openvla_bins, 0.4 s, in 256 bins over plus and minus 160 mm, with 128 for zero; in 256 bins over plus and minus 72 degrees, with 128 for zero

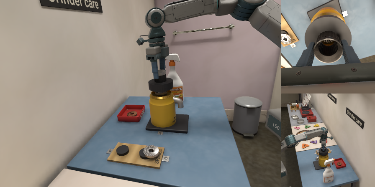R 83 -85 707, 13 93 35, 56 -36 74, 53. Base. Camera 1320, -12 -92 -36

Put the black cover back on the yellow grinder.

129 138 132 128 128 128 101 128 128 128
